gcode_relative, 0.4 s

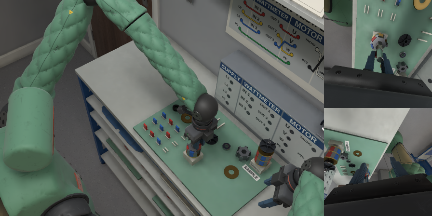R 619 -424 211, -27 37 -89, -81 -59 0, 68. L 585 -133 131, 0 0 -100, 99 11 0, 18. Camera 94 -678 1246, 33 53 -78, 85 -53 0

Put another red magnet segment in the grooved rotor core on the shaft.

T1 G91 G1 X0.0 Y0.2 Z0.0
T2 G91 G1 X-0.2 Y0.0 Z-2.5 A0.0 B0.0 C0.0 S16.3
